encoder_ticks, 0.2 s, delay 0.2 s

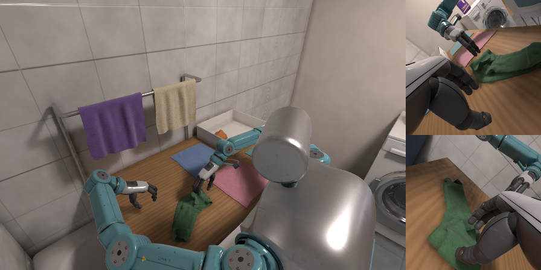R joints 97 46 -91 114 97 -38 -19, 473 -44 63, 4 22 -98, 16 96 22, 46, tips 15 16 125, 21 77 125, 4 78 125. L joints 87 28 -52 53 109 -101 -82, 588 183 97, -6 -19 -98, 31 93 -20, 46, tips 15 -16 124, 21 -77 125, 4 -77 125. Torso joints 185. Base. Camera 30 456 762, 57 -64 -51, -75 -66 -1
3150,2569,1012,3347,3156,1614,1826,46,15,16,125,21,77,125,4,78,125,3039,2368,1459,2647,3288,902,1118,46,15,-16,124,21,-77,125,4,-77,125,185,0,0,2048

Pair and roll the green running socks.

3106,2646,1046,3368,3226,1626,1722,46,15,17,125,21,76,125,4,78,125,3039,2368,1459,2647,3288,902,1118,47,15,-16,125,21,-78,125,4,-77,125,185,0,0,2048
